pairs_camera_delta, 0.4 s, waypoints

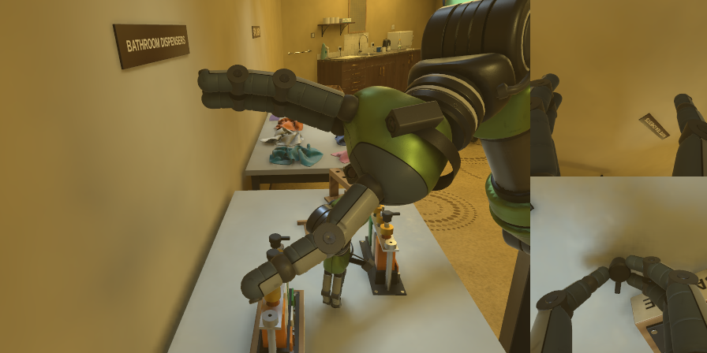R 171 290 890, 3 93 35, -44 33 -83, 17, tips 0 -18 145, 12 16 146, -12 16 146. L -18 -1 258, -97 21 -12, 24 91 -35, 126, tips 0 75 145, 12 -74 147, -12 -74 147. Base. Camera 653, -7 -93 -37

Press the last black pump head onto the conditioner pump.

R: position x=+0 y=-9 z=-3 rotation rx=-1.6 ry=-1.1 rz=+3.0 grip=-15 thumb thumb_x=+0 thumb_y=+9 thumb_z=-3 index index_x=+0 index_y=-8 index_z=-3 middle middle_x=+0 middle_y=-9 middle_z=-3 | L: position x=+0 y=+0 z=+0 rotation rx=-0.1 ry=+0.0 rz=-0.1 | base forward=+0 left=+0 turn_left=+0.0
